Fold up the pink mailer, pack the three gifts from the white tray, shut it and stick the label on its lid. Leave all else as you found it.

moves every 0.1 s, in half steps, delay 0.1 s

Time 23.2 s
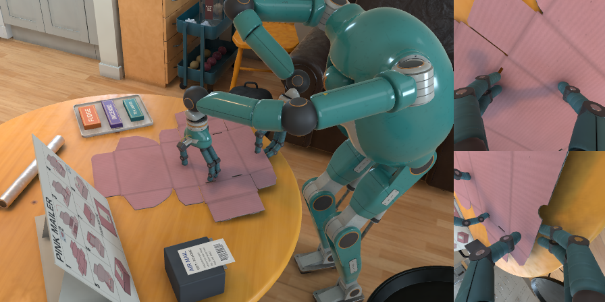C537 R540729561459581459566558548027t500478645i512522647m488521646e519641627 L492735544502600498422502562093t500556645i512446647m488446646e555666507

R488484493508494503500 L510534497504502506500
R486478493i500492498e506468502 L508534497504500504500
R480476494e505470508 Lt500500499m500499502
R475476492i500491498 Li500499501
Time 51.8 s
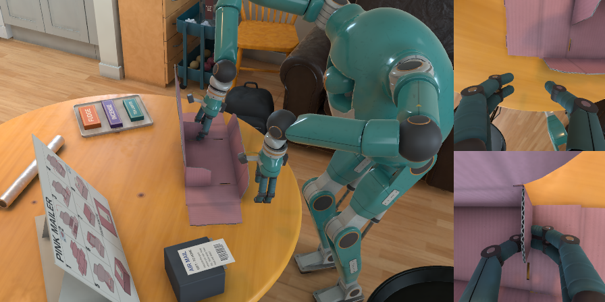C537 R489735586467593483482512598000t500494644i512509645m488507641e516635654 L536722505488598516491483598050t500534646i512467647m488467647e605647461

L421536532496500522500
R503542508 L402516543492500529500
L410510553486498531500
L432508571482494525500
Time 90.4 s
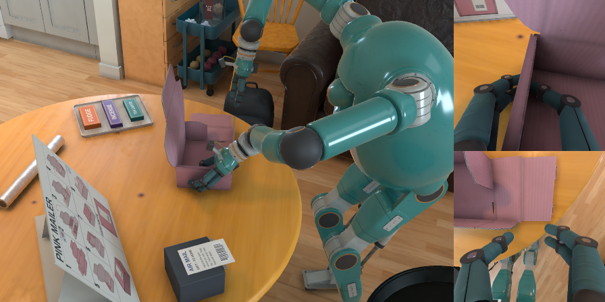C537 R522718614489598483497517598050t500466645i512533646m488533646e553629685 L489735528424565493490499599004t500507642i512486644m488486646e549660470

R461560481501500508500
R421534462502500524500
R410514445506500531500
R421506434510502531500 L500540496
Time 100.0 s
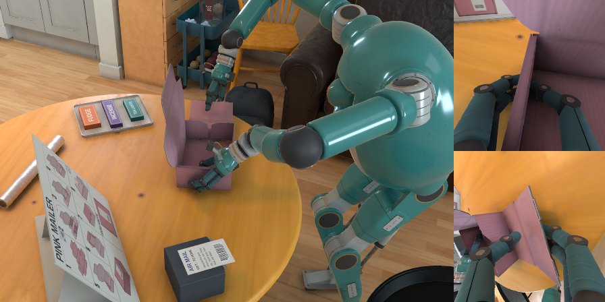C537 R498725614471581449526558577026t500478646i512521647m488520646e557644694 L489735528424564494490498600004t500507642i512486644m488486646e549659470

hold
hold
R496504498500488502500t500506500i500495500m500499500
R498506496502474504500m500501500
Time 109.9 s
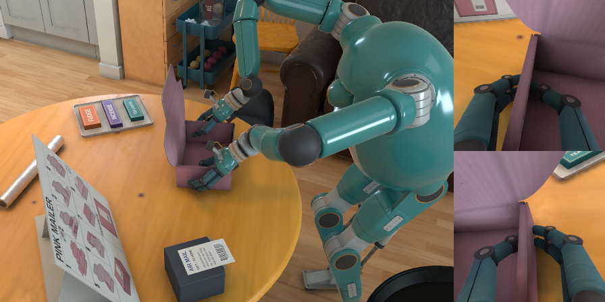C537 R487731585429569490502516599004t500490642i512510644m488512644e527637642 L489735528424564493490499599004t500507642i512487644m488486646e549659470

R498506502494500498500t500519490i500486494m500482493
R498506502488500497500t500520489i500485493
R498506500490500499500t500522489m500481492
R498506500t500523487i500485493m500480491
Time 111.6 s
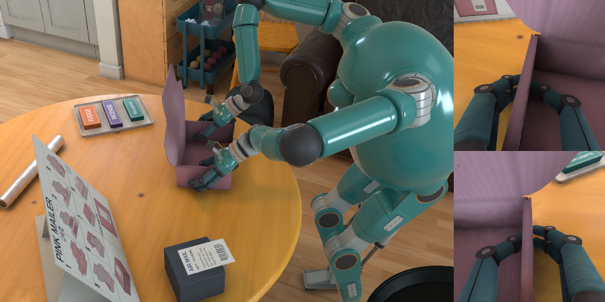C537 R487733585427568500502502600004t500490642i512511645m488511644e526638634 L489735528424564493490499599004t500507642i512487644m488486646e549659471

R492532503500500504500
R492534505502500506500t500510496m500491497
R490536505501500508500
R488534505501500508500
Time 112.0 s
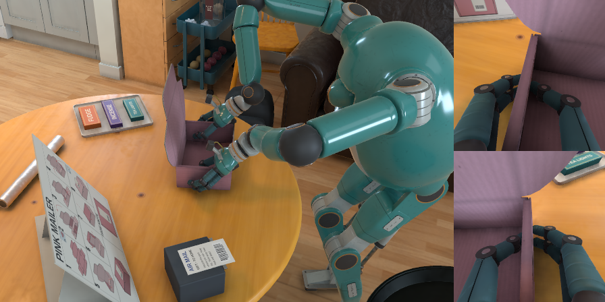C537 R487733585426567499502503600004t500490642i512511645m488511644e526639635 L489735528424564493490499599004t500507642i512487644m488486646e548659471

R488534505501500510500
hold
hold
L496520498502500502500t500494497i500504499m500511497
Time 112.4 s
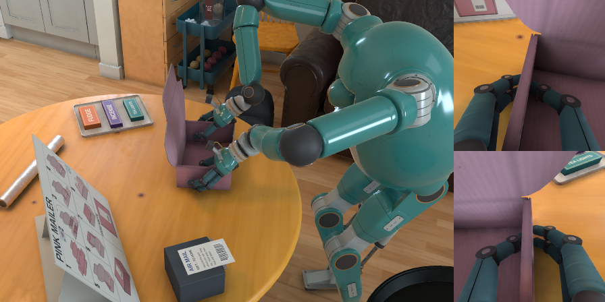C537 R487733585426567499502503600004t500490642i512511645m488511644e526639635 L489735528424564493490499599004t500507642i512487644m488486646e548659471

L500528498t500498499i500501500m500503499
L502522498504500506500t500501500i500499500m500499500
L506506498t500502500i500498500m500498500
L516472499t500503500i500497500m500498500
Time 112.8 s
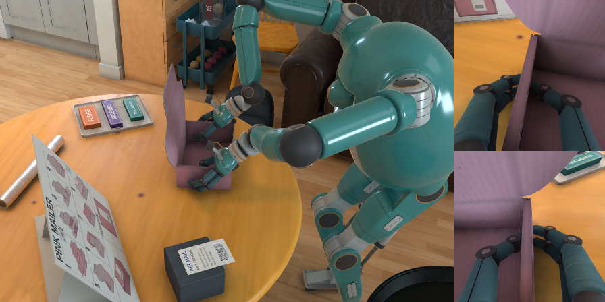C537 R487733584426567499502503600004t500490642i512511644m488511644e526639635 L490735528424565493490498599008t500509642i512484645m488483647e549659470

L526434500500500502500
L531420494500500480500e515420481
L529432488500498454500
L525434486504498446500t500504501e528426478
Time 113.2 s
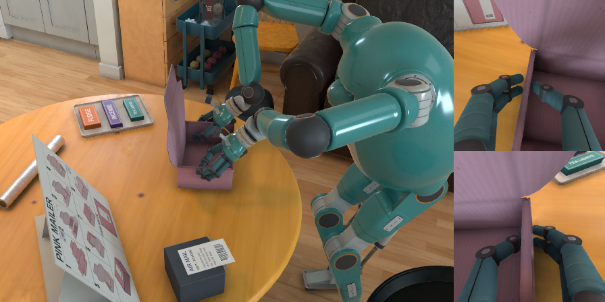C537 R487733584426567498501504600004t500490642i512511644m488511644e526639635 L497719527435575493489500599012t500511642i512483645m488482647e552644466

R489536509 L509432483531494456500i500502501e552462444
L490432473558488470500t500505502i500501501e576480420
L466436449574482480500t500505502i500500501m500499500e591490415
L447442430580480482500t500504502i500498501e588510424
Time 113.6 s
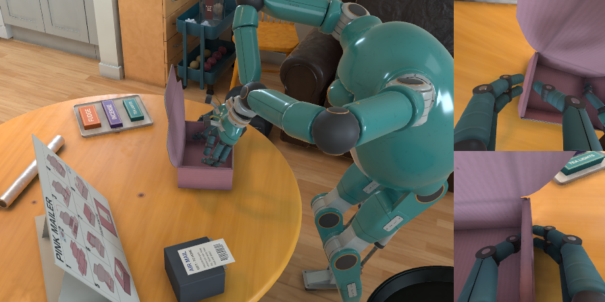C537 R487733584426567498501504600004t500490642i512511644m488511644e526639635 L497704521454587520479468592017t500516644i512483646m488482647e567638451

Re493538485 L432452415574480482500t500503501e562544445
L423462406566482479500e531566468
L438474423550488482500e507552488
L463488457529496490500e498532498
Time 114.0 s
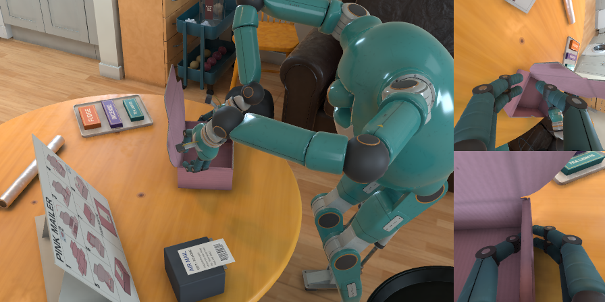C537 R487733584426567498501504600004t500490642i512511644m488511644e526638635 L484694503461574554461433564020t500519645i512482646m488481647e575648444

L481498485512498497500e498518500
hold
hold
hold
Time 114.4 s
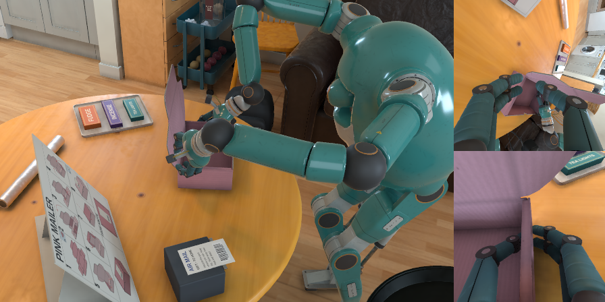C537 R487733584426567498501504600004t500490642i512511644m488511644e526638635 L482693501461572558460430560021t500519645i512482646m488481647e575650444

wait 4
L494506500
L492508499
hold
hold
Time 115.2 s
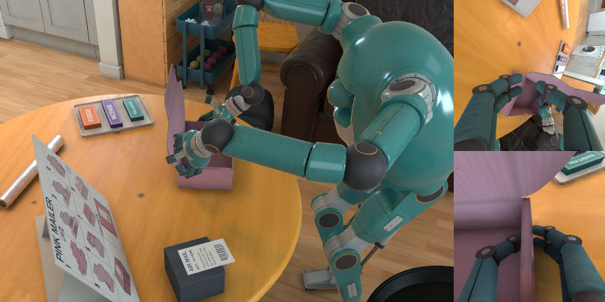C537 R487733584426567498501504600004t500490642i512511644m488511644e526638635 L482693501461572558460430560021t500519645i512482646m488481647e575650444

L488504501m500501500
L454508500500502498500t500496500i500504500m500505500
L420512502
L417514516t500496500i500504500m500505500
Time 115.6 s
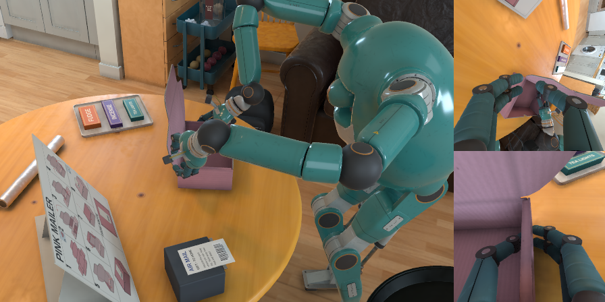C537 R487733584426567498501504600004t500490642i512511644m488511644e526639635 L476694501462572558460430560017t500517645i512483646m488484647e567653449

L433512531498500498500t500496500i500504500m500504500
L462508555494498498500t500494498i500505499m500506498
L491504571492496495500t500498500i500502500m500502500
L526502554489488491500t500494498i500505498m500506498
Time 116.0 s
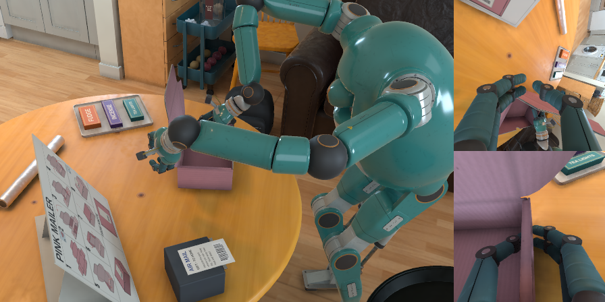C537 R487733584426567498501504600004t500490642i512511644m488511644e526638635 L465695511463574557459432561006t500512644i512488646m488489646e558654458

L552502526485478489500t500501501i500500501m500499501
L559502517487470491500t500496499i500503499m500504499
L556506524492464493500t500503501i500498501m500498501e530452478
L545512536498464498500e519466487
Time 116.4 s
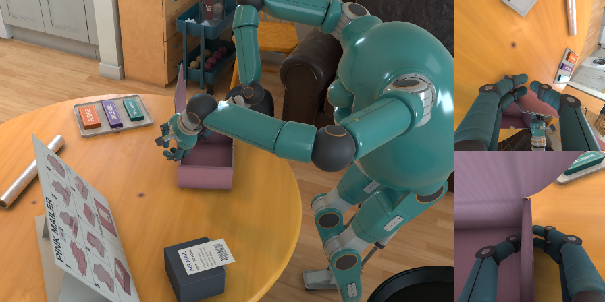C537 R487733584426567498501504600004t500490642i512511644m488511644e526638635 L476695516459581542444442559002t500509644i512491646m488490646e564644453

L535512541504464502500t500503501m500498501e510478495
L523514538508472507500e506492496
L512508531509480511500m500499500
L508514531509484511500
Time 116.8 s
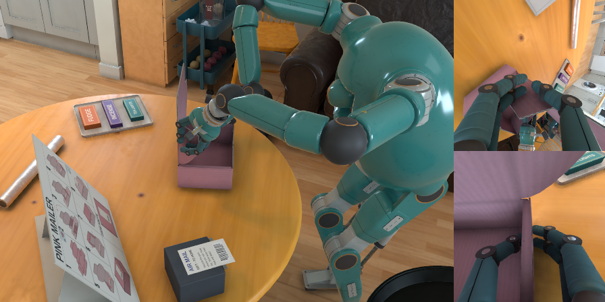C537 R487733584426567498501504600004t500490642i512511644m488511644e526638635 L484696524447578533434438542006t500512645i512489646m488488647e566641452

L506514533509484511500
L497516542509490515500
R489534507 L488518555513496519500t500501501
L476516554513498519500
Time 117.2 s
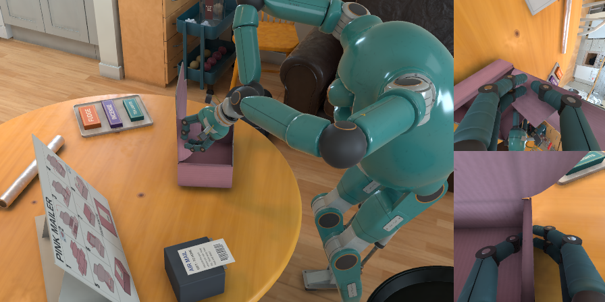C537 R487733585426567497500504600004t500490643i512511644m488511644e526638636 L485698531436570532438428532005t500510644i512489646m488488647e564646453

L467512544509500517500t500503502m500501500
L462510531505500512500t500504502e476522520
L460510519504500506500
L473508508
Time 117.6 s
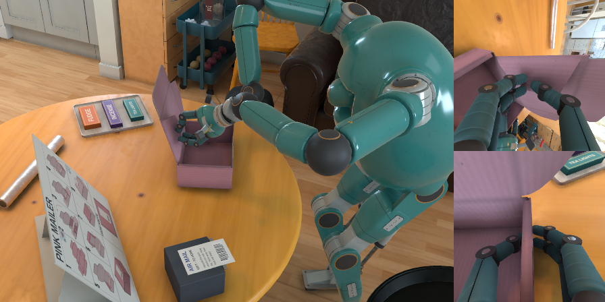C537 R487733584426567498501504600004t500490643i512511644m488511644e526639635 L479700539428560536446420527005t500511645i512489646m488489647e559652457

Lt500504501
L492504499
Lt500504501
hold
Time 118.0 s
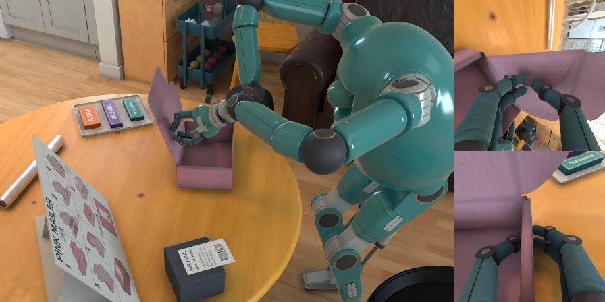C537 R487733584426567498501504600004t500490643i512511644m488511644e526639635 L477700540428559536447420526006t500512645i512489646m488489647e558652457

hold
L520502500
L550496500496500494500t500502501
L578492504491500481500
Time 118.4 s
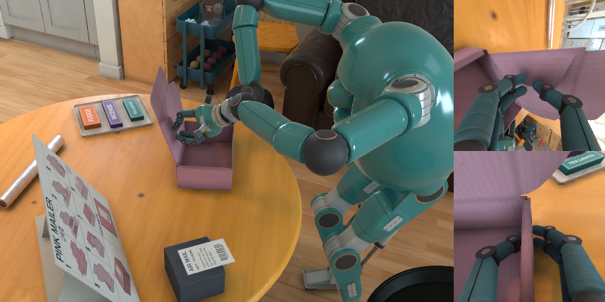C537 R487733584426567498501504600004t500490643i512511644m488511644e526639635 L483699540429561535446421527009t500515646i512489646m488489647e560651455

L591498517484502469500e500454506
L566536551477506458500t500499500e458466551
L532578581474512452500t500498499e422496596
L509602569477512458500t500498499e431522591
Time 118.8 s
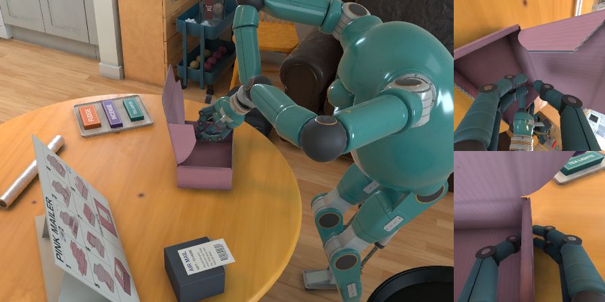C537 R487733584426567499501504600004t500490643i512511644m488511644e526638635 L498706550451582527428443541008t500514646i512489646m488489647e553646465

R491536509 L501610536484508471500e457540561
L497602512493504485500e477548534
R489534509 L498592502e491548515
L496568500
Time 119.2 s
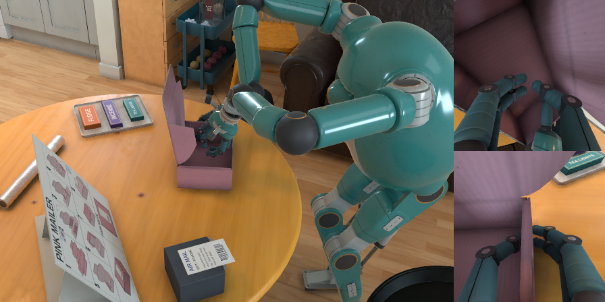C537 R487733584426567499501504600004t500490643i512511644m488511644e526639635 L499728554463590523423457547007t500513646i512489646m488489647e546656474

R489534509503502512500 L496542502500500500500
L496522500
L496510500
L496504500
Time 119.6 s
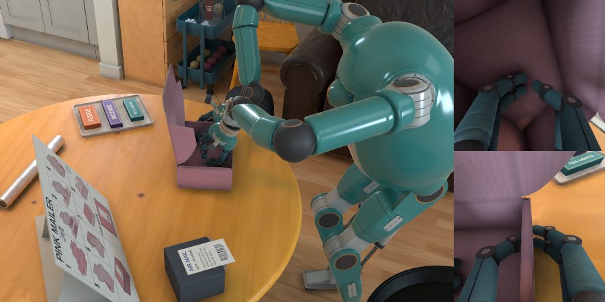C537 R487733584426567499501503600004t500490643i512511644m488511644e526639635 L499734555463590523423457547007t500513646i512489646m488489647e546659475

hold
hold
hold
L496502500
hold
L496502500
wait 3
L496508500
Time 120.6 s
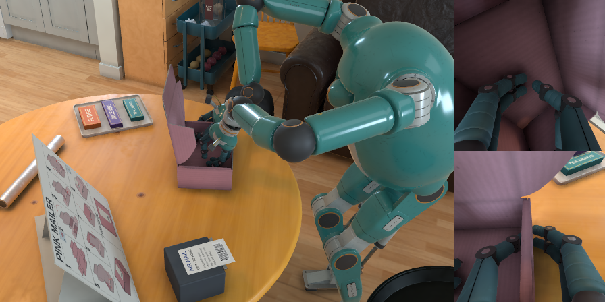C537 R487733584426567499501503600004t500490643i512511644m488511644e526639635 L499733554463590523423457547007t500513646i512489646m488489647e546659475

L496514500
L496518502
L496518502
L496520500
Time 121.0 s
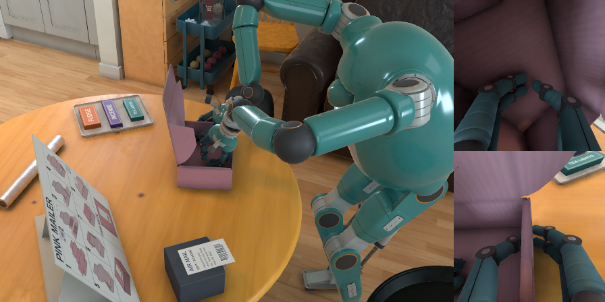C537 R487733584426567499501503600004t500490643i512511644m488511644e526639635 L499735554463590523423456547005t500513646i512490645m488491646e546660475

L496524500m500497501
L496526502i500497502
L496528502i500495503m500494503
L496528502m500493504
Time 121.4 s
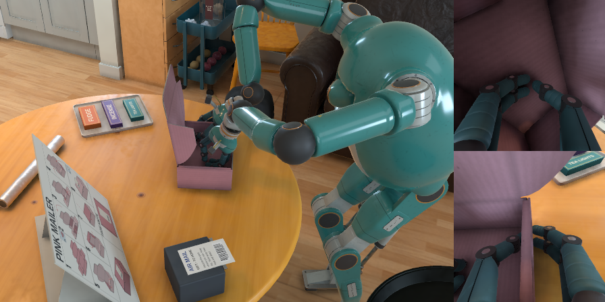C537 R487733584426567499501503600004t500490643i512511644m488511644e526639635 L499736554463590523423457547002t500513645i512494644m488494644e546661475

L496528500i500491505m500491505
L496528500i500490505m500489505
Li500488506m500487506
Li500486506m500486506
Li500485507m500484507
Rt500508497i500494498m500494498 Li500484507m500483507
R489530507t500503499i500498499m500498499 L496532500i500483507m500482507
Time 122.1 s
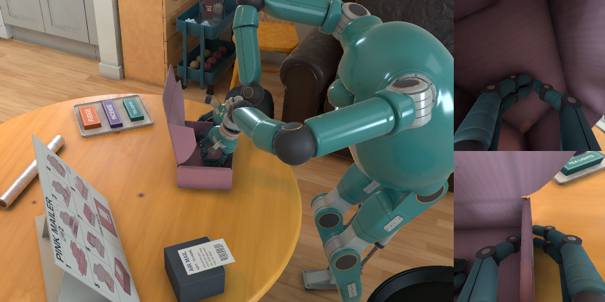C537 R487733584426567499501503600004t500489643i512511644m488511644e526639635 L499736555462590523424456547002t500513645i512494645m488494645e546661475

R490526505t500499500i500501500m500501500 Li500482506m500481506
R492516503t500498500i500502500m500502500 Li500481506m500480506
R496500504t500498500i500502500 L498534500i500480507m500479507
R506466500m500501500 Li500480507m500479507
R520432500502502506500 L498534498i500479507m500478507
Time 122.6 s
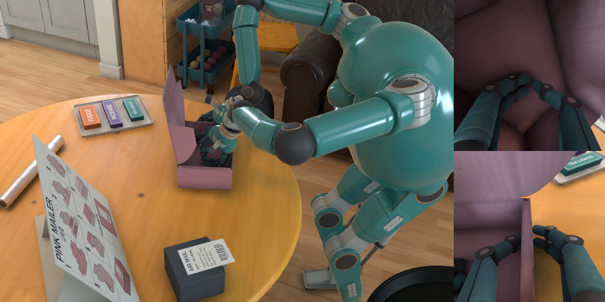C537 R487731585425566499502503600009t500486643i512513645m488513644e526637635 L498736555462590523424456547003t500513645i512493645m488493645e546661475

R530418504502502478500e522436550 L500532498i500479507m500478507
R531422508500502450500e532442583 Li500479506m500478506e500514506
R529424514484504447500e537470613 Li500479506m500478506
R520428530457514461500t500498501i500502501m500502501 Li500479506m500478506
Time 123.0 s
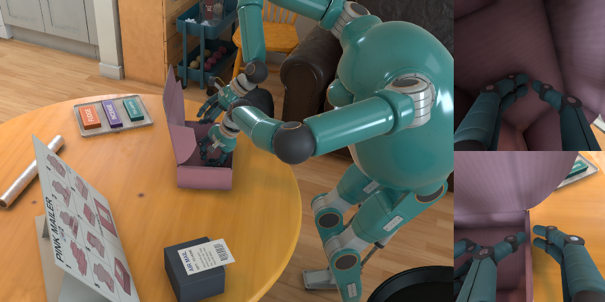C537 R495714586441581500504503600010t500486643i512514645m488514644e533626652 L498735555462590523424455547005t500513645i512490646m488490646e546660475

R500430550436524475500t500496502i500503502m500503502 L502534496
R479436567423530480500t500495502i500504502m500504502 Li500478506m500477506
R460448577423530478500
R446462580434526477500 Li500478505
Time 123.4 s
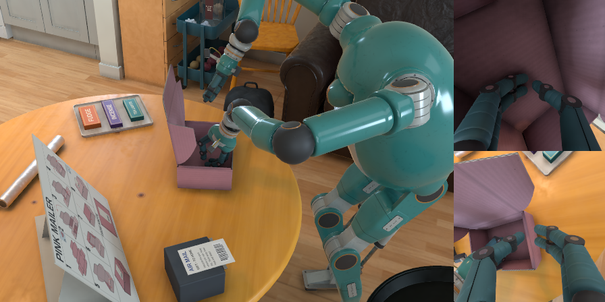C537 R494699597455583468525546585017t500482645i512517646m488517646e551628684 L498735555462589523424455547006t500513645i512490647m488490646e546660475

R440470576443522480500i500501500m500501500e563534567
R454482553463514487500t500499500i500501500m500501500e537534541 Lm500477505
R474494528481506492500
hold
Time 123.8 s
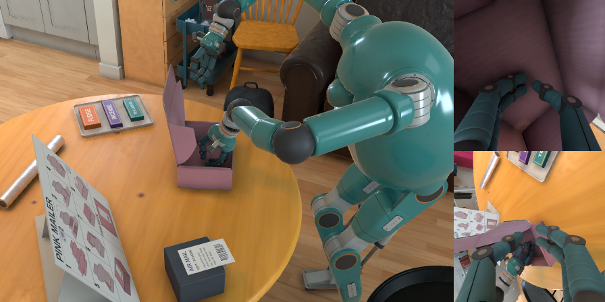C537 R485692610459573446542568560020t500481645i512518647m488518646e560634693 L498735555462589523424455547007t500513645i512489646m488489646e546660475

R494502502
Li500479505
hold
hold
R458510499500502500500t500504500i500495500m500495500
